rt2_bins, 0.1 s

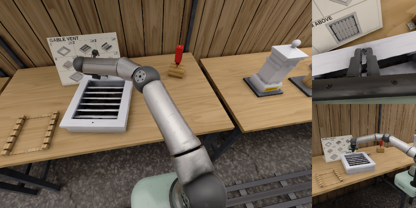R 746 330 120, 60 -24 -77, -34 -94 2, 8. Base. Camera 7 137 696, 62 -10 -78, -17 -99 0

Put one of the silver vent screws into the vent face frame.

0 128 128 128 128 128 128 254 128 128 128
